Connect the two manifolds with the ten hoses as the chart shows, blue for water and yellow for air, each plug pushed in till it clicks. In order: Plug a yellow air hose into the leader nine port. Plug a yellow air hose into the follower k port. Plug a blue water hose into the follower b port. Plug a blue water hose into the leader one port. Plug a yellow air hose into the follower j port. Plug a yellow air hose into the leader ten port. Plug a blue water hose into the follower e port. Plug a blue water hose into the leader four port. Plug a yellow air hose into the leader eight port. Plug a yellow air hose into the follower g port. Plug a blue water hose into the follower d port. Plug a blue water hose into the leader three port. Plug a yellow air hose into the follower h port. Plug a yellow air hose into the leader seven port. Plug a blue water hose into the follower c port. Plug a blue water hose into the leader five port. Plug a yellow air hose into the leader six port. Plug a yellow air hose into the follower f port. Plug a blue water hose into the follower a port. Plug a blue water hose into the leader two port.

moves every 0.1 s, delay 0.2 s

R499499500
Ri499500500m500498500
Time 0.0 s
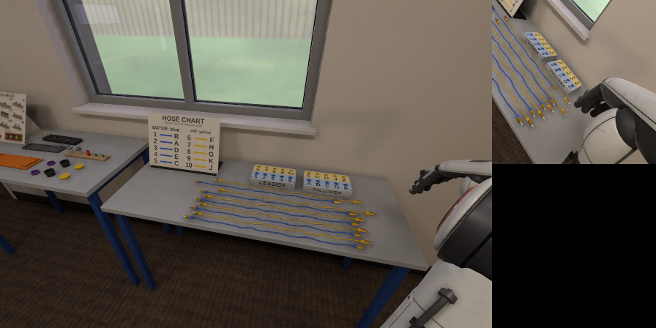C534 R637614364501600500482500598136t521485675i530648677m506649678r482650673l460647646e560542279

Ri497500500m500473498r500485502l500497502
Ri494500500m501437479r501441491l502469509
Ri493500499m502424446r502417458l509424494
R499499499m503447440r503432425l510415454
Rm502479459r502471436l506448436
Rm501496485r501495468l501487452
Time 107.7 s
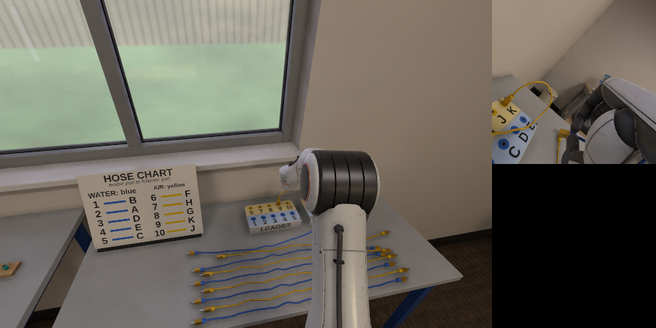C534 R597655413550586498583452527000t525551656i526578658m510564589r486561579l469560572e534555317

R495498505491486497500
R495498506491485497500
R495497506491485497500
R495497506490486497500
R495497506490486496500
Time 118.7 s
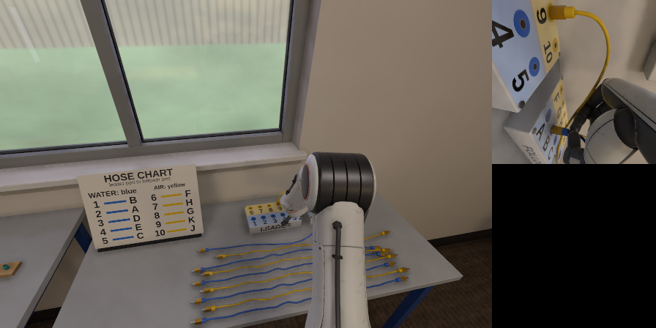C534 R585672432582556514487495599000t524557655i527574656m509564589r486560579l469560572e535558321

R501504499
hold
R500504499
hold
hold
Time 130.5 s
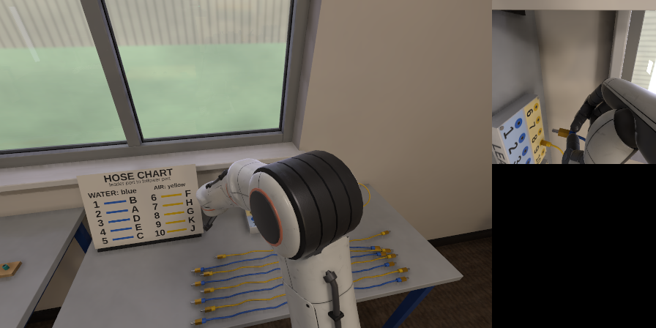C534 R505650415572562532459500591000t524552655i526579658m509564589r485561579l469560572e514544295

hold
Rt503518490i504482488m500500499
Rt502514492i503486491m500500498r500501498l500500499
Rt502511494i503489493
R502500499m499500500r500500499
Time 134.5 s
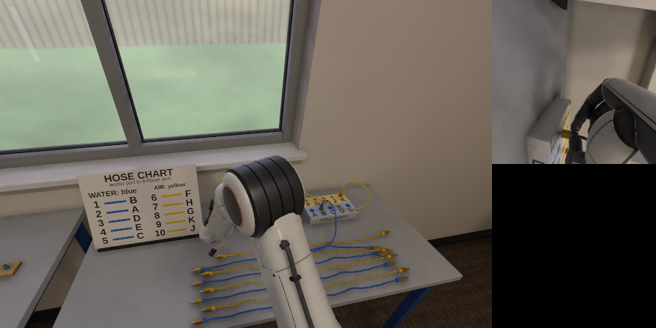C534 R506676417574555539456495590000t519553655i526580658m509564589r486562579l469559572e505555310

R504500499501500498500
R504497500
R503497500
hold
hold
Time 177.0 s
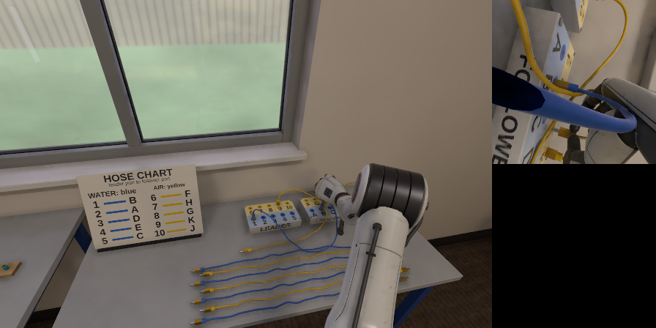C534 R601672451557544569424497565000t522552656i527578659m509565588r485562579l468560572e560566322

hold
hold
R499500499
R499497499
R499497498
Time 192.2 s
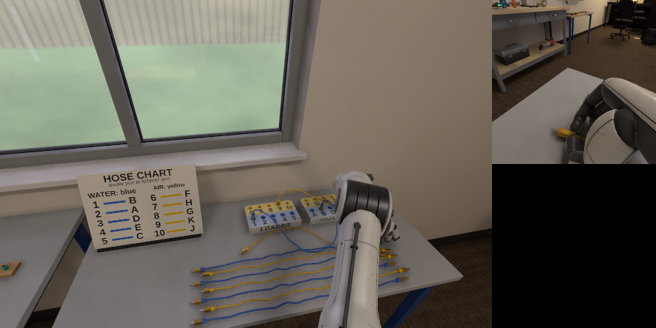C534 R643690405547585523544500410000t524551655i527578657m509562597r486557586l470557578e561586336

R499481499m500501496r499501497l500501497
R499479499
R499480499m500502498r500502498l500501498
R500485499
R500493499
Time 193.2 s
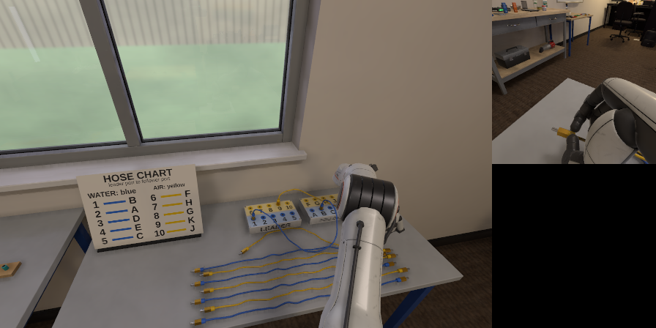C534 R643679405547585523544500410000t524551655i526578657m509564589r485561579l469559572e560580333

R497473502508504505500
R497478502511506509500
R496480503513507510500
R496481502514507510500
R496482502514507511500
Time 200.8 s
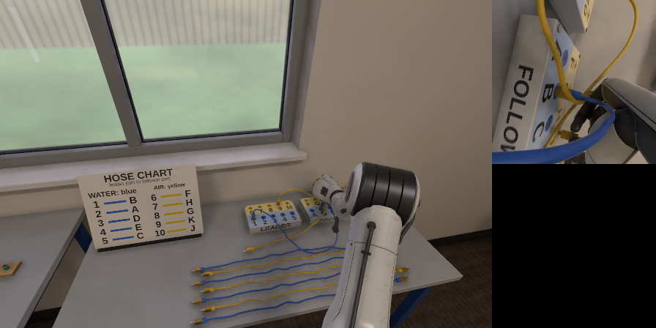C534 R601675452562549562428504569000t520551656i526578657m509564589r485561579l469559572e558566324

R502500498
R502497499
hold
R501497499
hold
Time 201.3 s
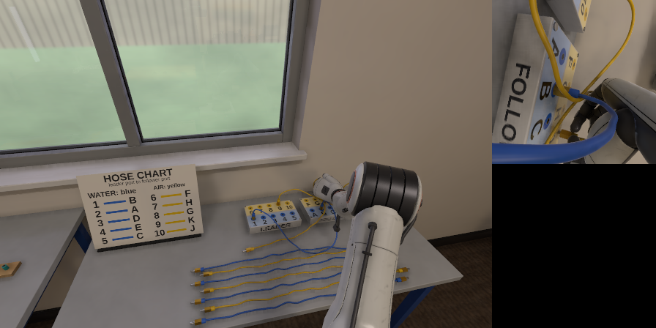C534 R601675451561550562428504569000t521551656i526578657m509564589r485561579l469559572e558565323

hold
hold
Rm500500501
Rt504517491i503486492m500499505r500499502l501499502
Rt502505496i500499497m500499508r500497508l501497507
Rt501498499i499507500m500498514r501495509l502495508
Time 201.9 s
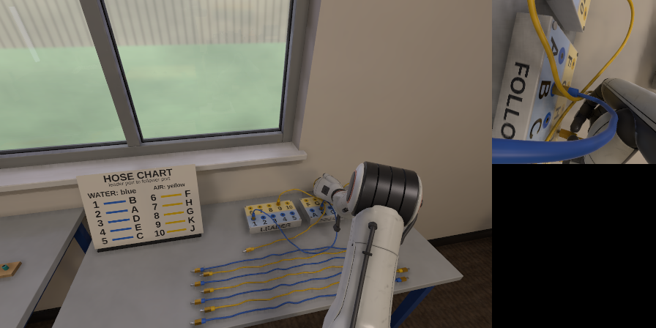C534 R601674451561550562428503569000t523550656i527577657m509564589r485561579l469559572e558565323

Rt501497499i498509500r500498510l501498509
Rt501495500i498508501m499500507r500500506
Rt500498500i498503500r500501504l500501504
Rm500500501
R500498500500501500500
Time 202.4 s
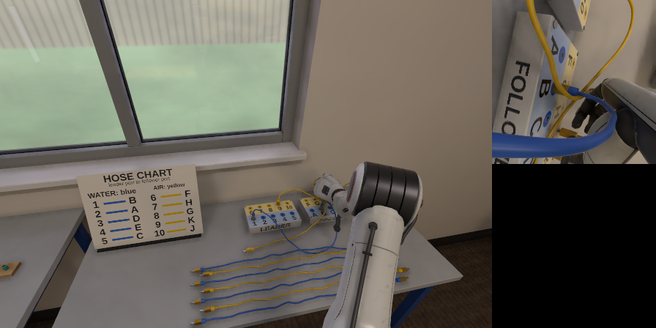C534 R601674451561550562428504569005t525548655i526587657m509562605r486557592l470556584e558565323

R501494501500502503500
R502490502500503506500i500499500
R503488502500503507500
R503489502500503506500
R502492501i500499500
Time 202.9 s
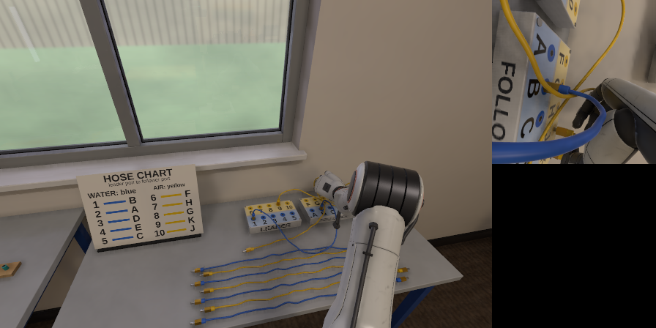C534 R602672452560553559430500571005t524548655i525586657m509562605r486557594l470556585e558565322

R500497500
hold
hold
Rt500503500i500496500
Rt500505500i501495500
Ri501495500
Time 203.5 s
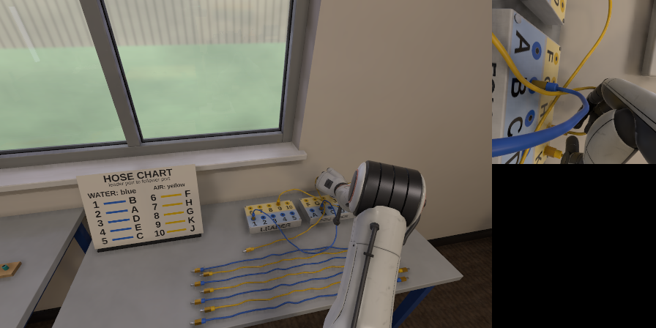C534 R603670453559556558431497573005t524548655i525586657m509562605r486557594l470556585e558564321

Rt500503500i501494500
Rt500503500i500495500
Rt500503500i500494500
Rt500504500i501494499
Rt500505500i501494499
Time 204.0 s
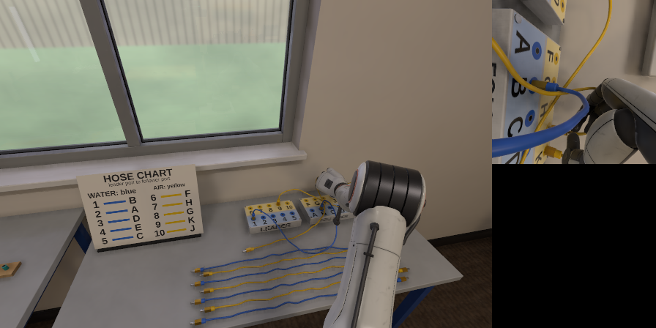C534 R603670453559556558431497573000t524554655i526578657m509562605r486557594l470556585e558564321

Rt500501499i500498499
Rt501509495i502490494m500500498r500500498l500500498
Rt503517490i504482489m500500495r500500496l501500496
Rt504523487i505478485r500500496
Ri504480487m500500495r500500496l501501496
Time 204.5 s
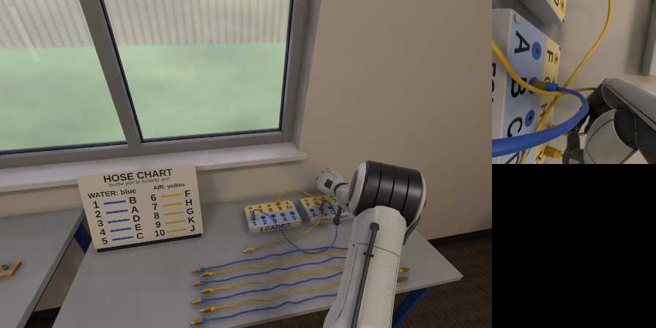C534 R603670453559556558431497573000t525556655i527575657m509562604r486557592l470556584e558564321

R499501499t503520489m500500496r500500496l501501496
R499504499m500500496r500501496
R499507498m500500496r500501496l500501497
R498510497m500500496r500501496l500501497
R498513495m500500496r499501496l500501497
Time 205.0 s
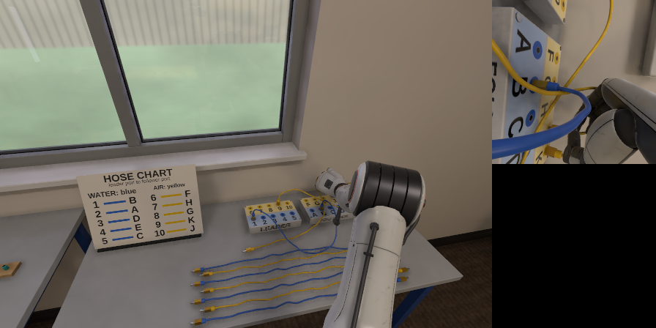C534 R603670453559555559431497573000t525558654i527573656m509562596r486557586l470557578e558564322

R497516495m500501496r499501497l500501497
R498517496r499502498
R498518498m500502498r500502498l500501498
R499519498
R501519496r500502499
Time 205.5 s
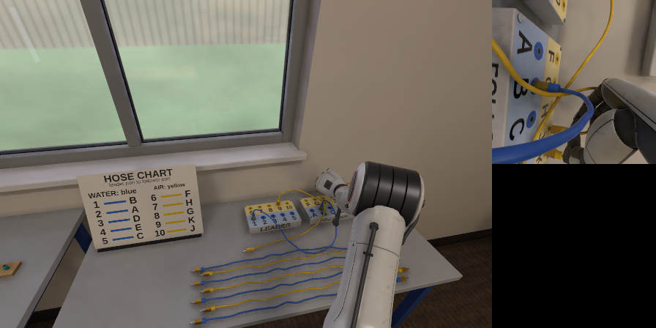C534 R603671454559555559431496573000t525558653i527573656m509563590r486559581l469559573e558565323

R501520494
R500520493
R498519494
R497514497
R497510498
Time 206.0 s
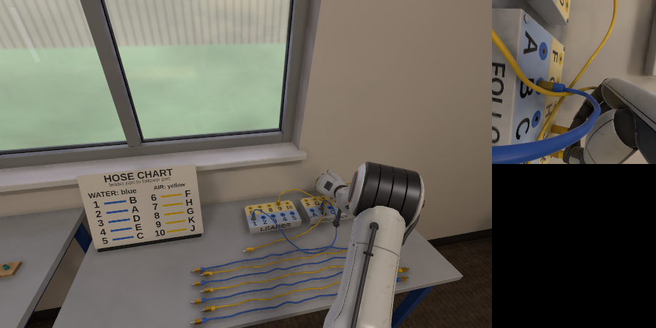C534 R603672453559555559431496573000t525558653i527573656m509564589r486561580l469559572e559565323

R498506499
R499505498
R499505498
R498505498500500500500
hold
R498504498i504482488
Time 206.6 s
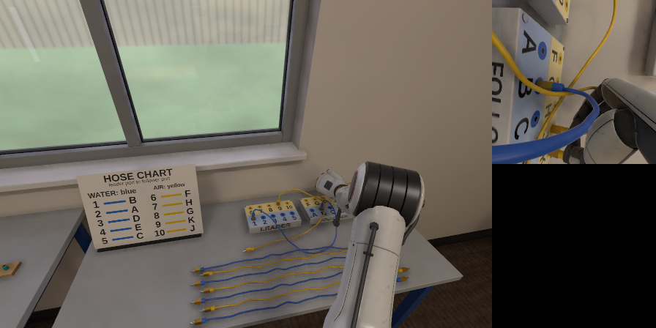C534 R603672453559556558431497573000t525558654i527573656m509564589r486561580l469559572e558565322

R498502498t502511494i502490493m500499504r500499502l501499502
R498499498t500496499i499506498m500499506r500498505l501497507
R495496495t500487502i498515500m499498513r500497511l502495508
R491492491t499486501i497516500m499500509r500498507l501498509
R487483487i498513501m500500504
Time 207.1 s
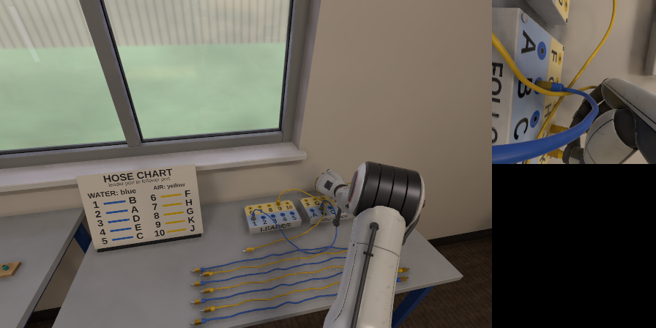C534 R603672453559556558431496573000t525557653i528575656m509563593r486560582l469558575e558565322

R484479484t499497500i498507501m500500503r500500503l500501504
R484478484500499499500m500500504
R485479487500497496500t500501500m500501505r500500503l500500501
R484478489500494492500i499500500m500501505r500499502
R485481490500491488500m500501504
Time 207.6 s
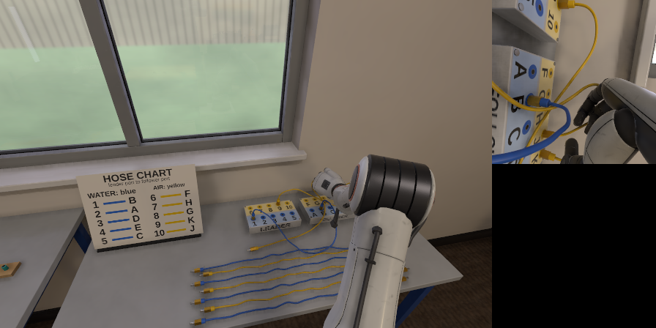C534 R596664445559555559430498572012t524543655i524593657m509561603r486558592l470556585e554557315

R486485490499489485500i499499500m500501503
R485484491500489485500i499500500m500502502
R484484491500489486500i499501500
R484485491500488485500m500501500
R484487490500488486500m500500499
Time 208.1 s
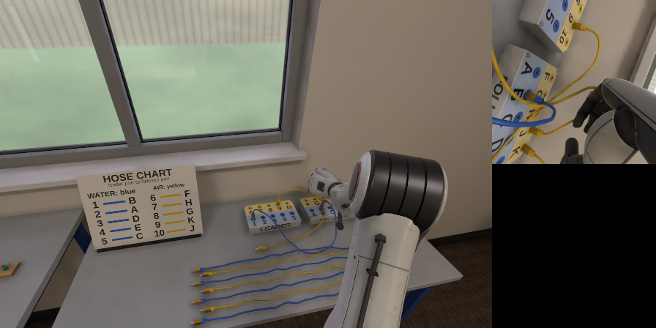C534 R590656440561541568422518560009t524544655i525588656m509562608r486557594l470556585e550551308

R485488490500489486500i499504501m500500498
R485489490500489486500m500499498
R486492490500488486500
R488494491500489486500i500499500
R489495491500489486500
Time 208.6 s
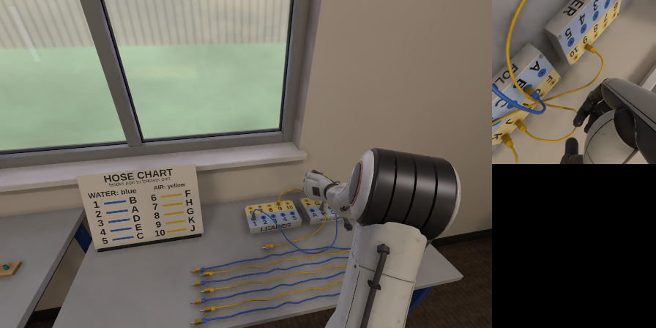C534 R584650437556526579419539545011t524544655i524591657m509562606r486557594l470556585e547547302

R489495491500489485500i500498500
R490496491500489486500
R489497491500489486500
R489497491500490485500
R489498491500490486500
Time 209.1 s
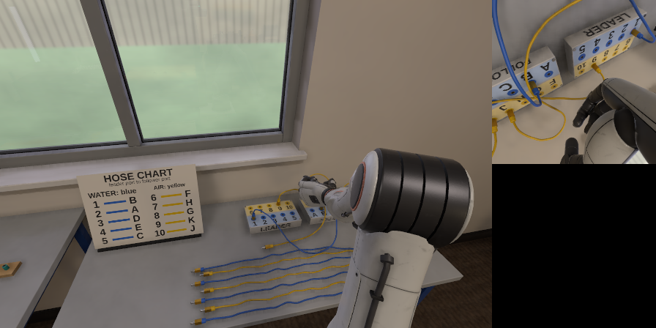C534 R576646432542510590427563527010t524544655i525590657m509561605r486557594l470556585e545544298

R489498491501489486500
R490498491501489486500
R490499492501489486500
R490498492501490486500
R490499491501489486500
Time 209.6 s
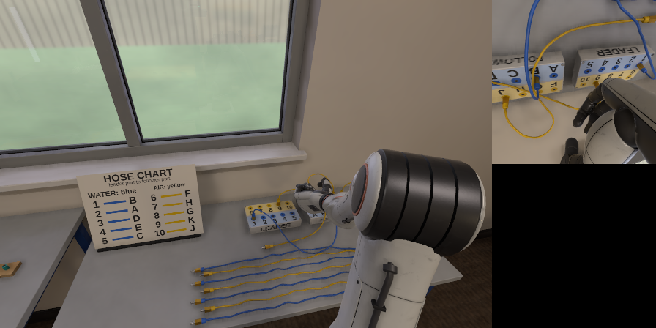C534 R569645428524500597443581514010t524544655i525590657m509561605r486557594l470556585e543542294

R490498491501489486500
R490500491501489486500
R490499492502489486500
R491499492502489486500
R490499492502489486500
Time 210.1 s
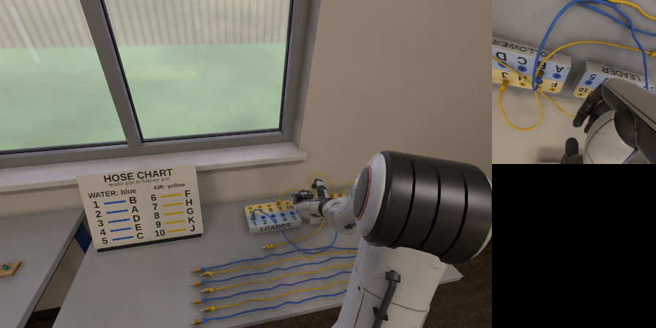C534 R563645424504494600462592507010t524544655i525590657m509561605r486557594l470556585e543541291

R490500492503489486500
R491500492503489486500
R491500492502489487500
R491499492502489487500
R491499492503488486500
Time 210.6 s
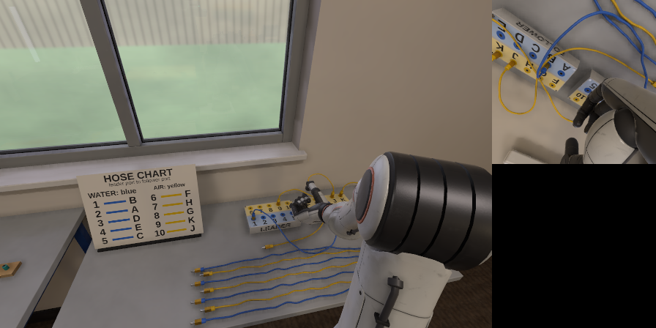C534 R556645419479492597490599506010t524544655i525590657m509561605r486557594l470556585e542540289

R491499492504488486500
R491500492504489487500
R490500492503489487500
R490499493503488487500
R491499493504488487500
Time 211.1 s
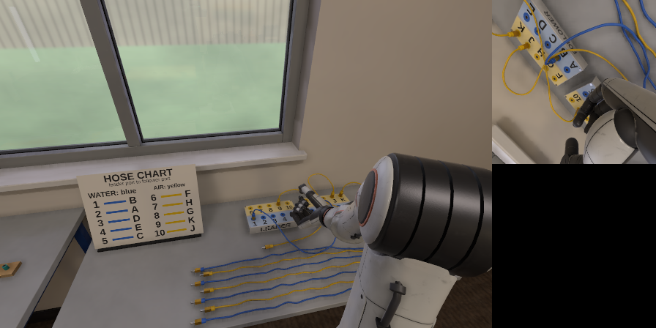C534 R550645415458494591512599512010t524544655i525590657m509561605r486557594l470556585e542540287

R491500493504488487500
R491500493504489487500
R491499493505488487500
R491499492505488487500
R491500493504488487500
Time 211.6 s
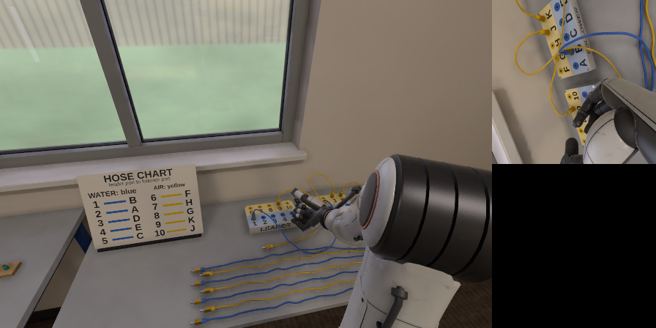C534 R544646411439502579533592523010t524544655i525590657m509561605r486557594l470556585e542539286

R491500493504488488500
R491500493505488488500
R491500493505488488500
R490501493505488488500
R490501493505488488500
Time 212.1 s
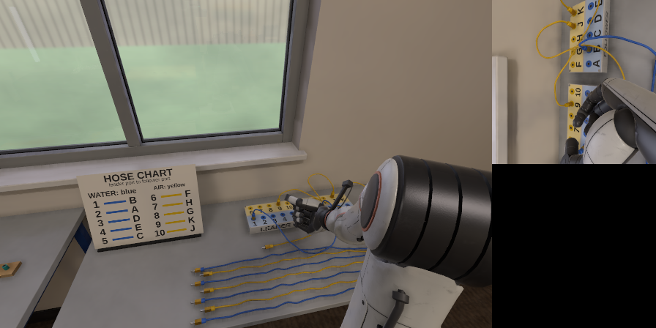C534 R537646406422514562547577542010t524544655i525589657m509561605r486557594l470556585e542539285

R491502493505488488500
R491502494506487488500
R491502494506487488500
R491502493505487489500
R491503493505487489500
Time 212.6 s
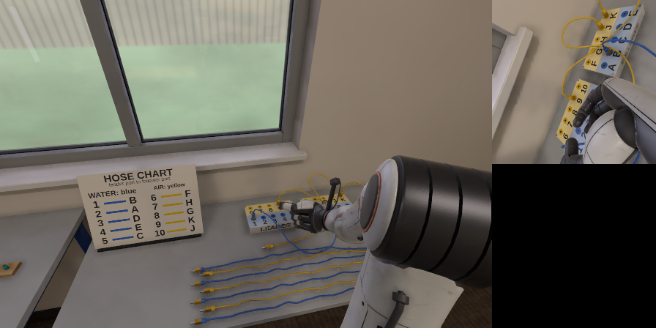C534 R532648402415526546551562559010t524544655i525589657m509561605r486557594l470556585e541539285

R491504494505487489500
R491504494506487489500
R491505494506487489500
R491506494505487489500
R491507494505487489500
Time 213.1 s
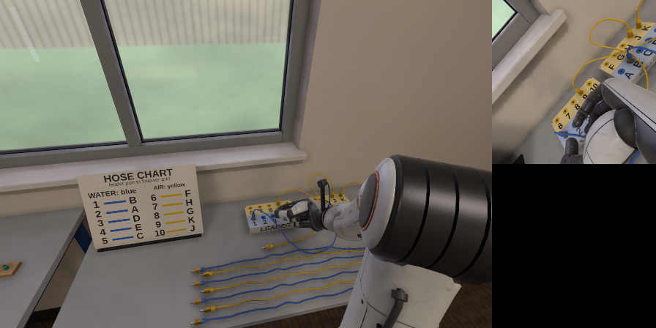C534 R527652397414543527545542579010t524544655i525589657m509561605r486557594l470556585e541539286

R491507494506486490500
R492508495506486490500
R492509495505486490500
R492510495505486490500
R492510495506486491500
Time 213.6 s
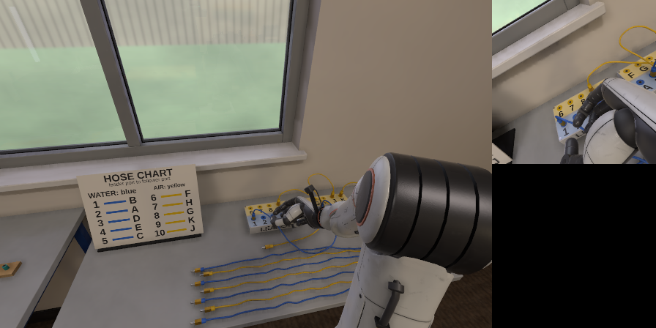C534 R522657393420559510530525592010t524544655i525589657m509561605r486557594l470556585e542540288

R493511496506486491500
R493512496506486491500
R493512496506486491500
R493513496506486491500
R493513496506485492500
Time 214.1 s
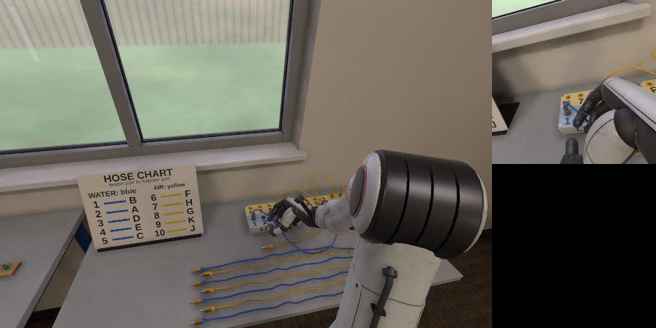C534 R519664390431572497506511599010t524544655i525589657m509561605r486557594l470556585e542542293

R492514496505485492500
R492515496505485492500
R492516496505486493500
R491517496504490496500
R492516496502495499500
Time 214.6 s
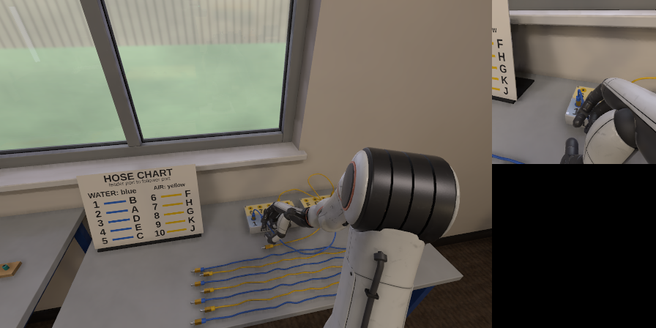C534 R515673388446583487479502598010t524544655i525589657m509561605r486557594l470556585e543544299

R495509497
R498502498500500500500i500499499
hold
hold
hold
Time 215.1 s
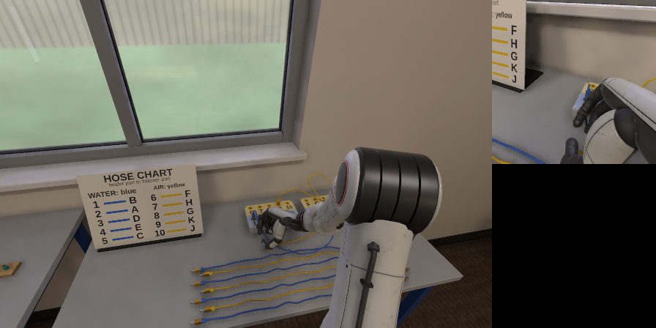C534 R513679387449585485472500596010t524544655i525589656m509561605r486557594l470556585e543547304

R499508499500501500500
R498517499500502500500
R499520499500502500500
R504517499
R513510501
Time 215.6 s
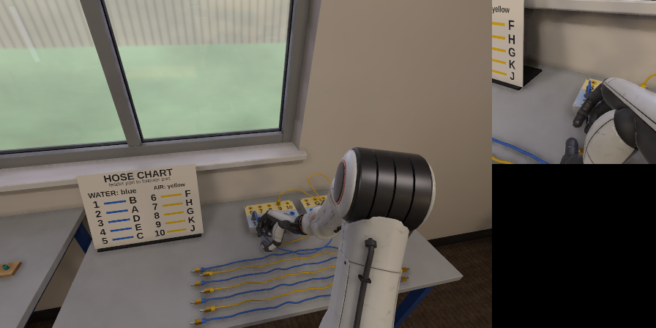C534 R512683387449585486474500596009t524544655i525589656m509561605r486557594l470556585e543548306

R522505502
R528501503i500500501
R530499504
R532498505
R531496504
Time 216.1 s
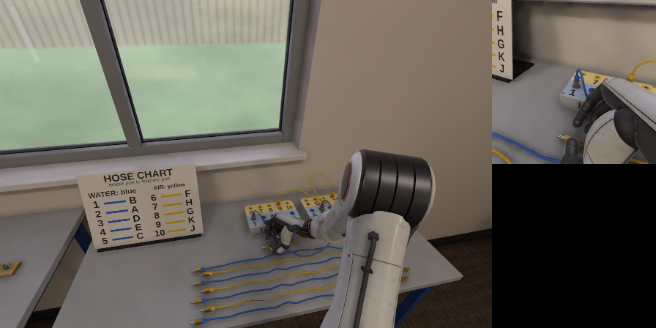C534 R522688388449585487474499597010t524544655i525589657m509561605r486557594l470556585e548551310

R521490502i500500499
R508483501
R498479500
R494481498
R495489499
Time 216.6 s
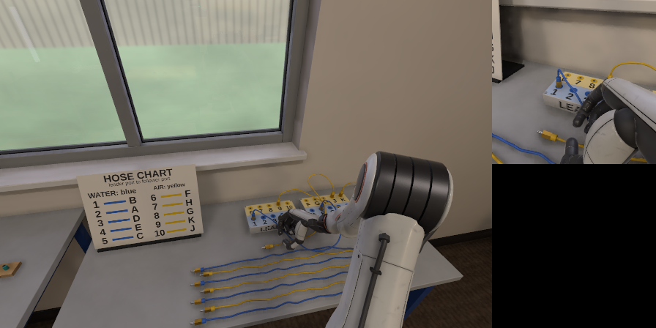C534 R533682390449585487474500597010t524544655i525589656m509561605r486557594l470556585e552552309

hold
R500500499
hold
hold
hold
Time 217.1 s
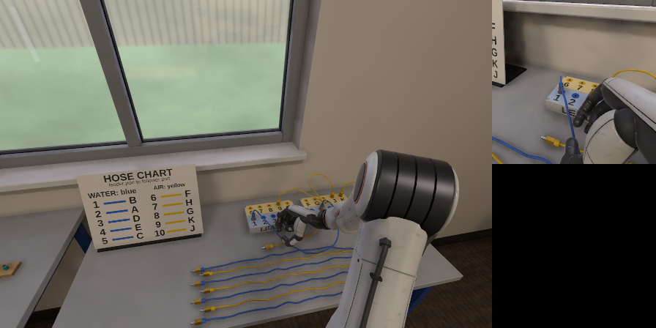C534 R532679390449585487474500597010t524544655i525589656m509561605r486557594l470556585e550549306

hold
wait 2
R488497496500502500500
R477496492500503500500
R472501491
R474508492500501500500
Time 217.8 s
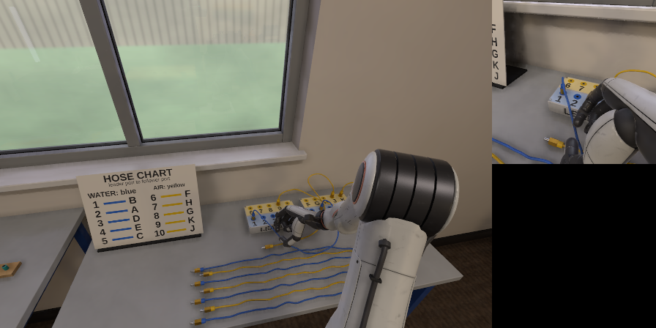C534 R528678389448585487476500597010t524544655i525589656m509561605r486557594l470556585e549549305

R483514494
R493518497
R500520499
R503518500
R507513501
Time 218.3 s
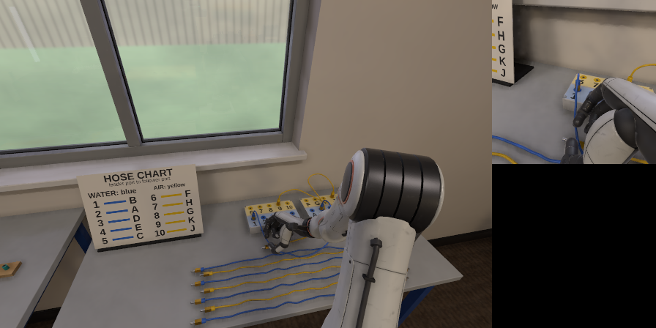C534 R519685386449585488477500597010t524544655i525589656m509561605r486557594l470556585e546548306

R510509501
R508507501
R505505500i499499501
R502503499
hold
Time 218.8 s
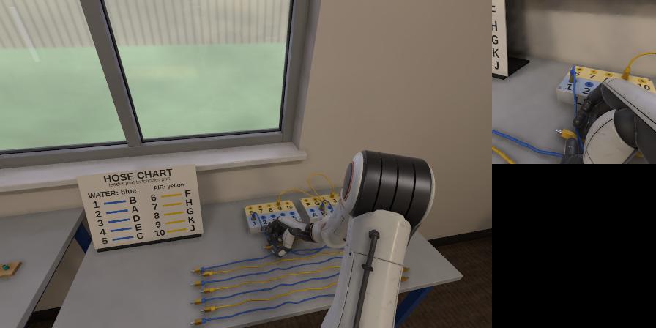C534 R523691387448585488477500597010t524544655i525589656m509561605r486557594l470556585e549553311

Ri500499500
hold
hold
hold
hold
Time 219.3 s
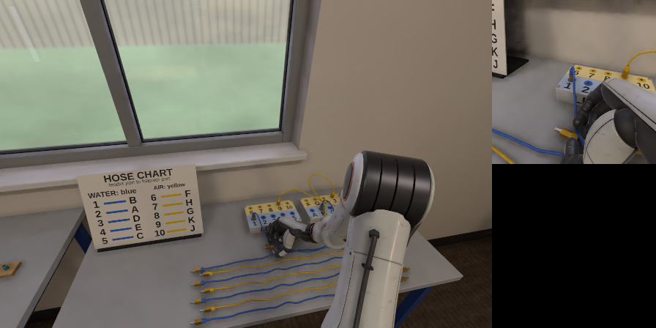C534 R523692388448585488477500597010t524544655i525590657m509561605r486557594l470556585e549553312

hold
R501500498i500498499
R502500497
R502500497
hold
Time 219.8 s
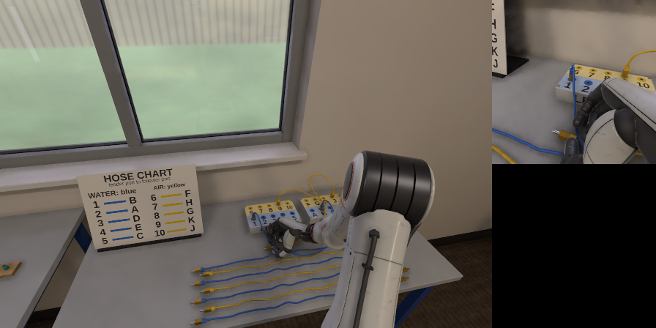C534 R523692387448585488477500597010t524544655i525589657m509561605r486557594l470556585e550553312

hold
hold
hold
Rt500505500i500495500
hold
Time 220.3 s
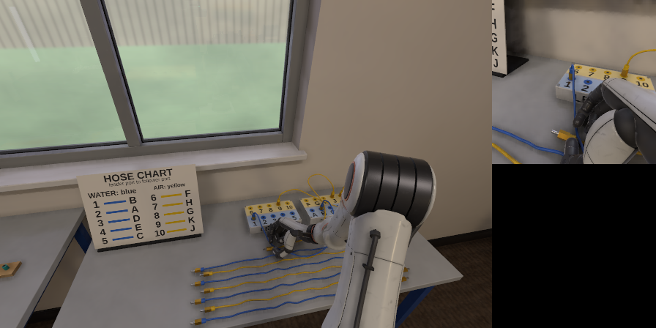C534 R524692387448585488477500597009t524544655i525589656m509561605r486557594l470556585e550553312

Rt500499500i500495500
Ri501494500
hold
Ri501494499
Ri500494499
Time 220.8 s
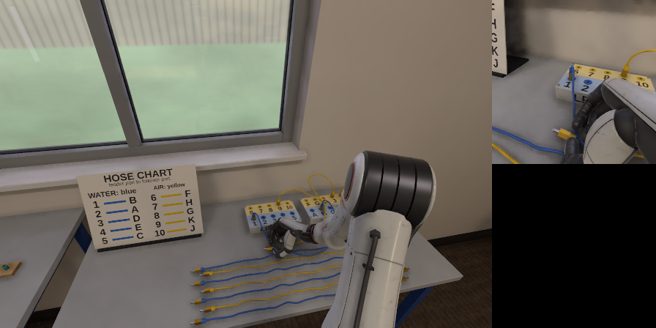C534 R524692387448585488477500597007t524545655i525584657m509561605r486557594l470556585e550553312

Rt500502500i500498499
Rt501509498i501494497m500500498r500501498l500500498
Rt502516494i503487492m500500496r500500496l501500496
Rt503522490i504480488m500500495r500500496
Rt502520490i504481489m500500495r500500496l501501496
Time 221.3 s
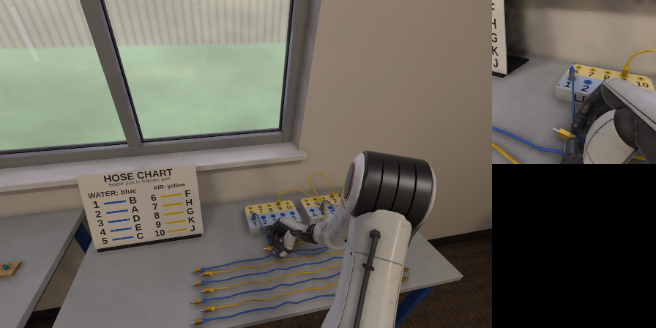C534 R524692387448585488477500597002t525547655i526580657m509561604r486557592l470556584e550553312

Ri503482490m500500495r500500496l501501496
Rt503521489i504482490m500500496r500500496
R500497499t503522488i504481490m500500496r499501496l500501497
R500494499t503523488m500500496r499501496l500501497
R500492499i504481489m500500496r500501496l500501497
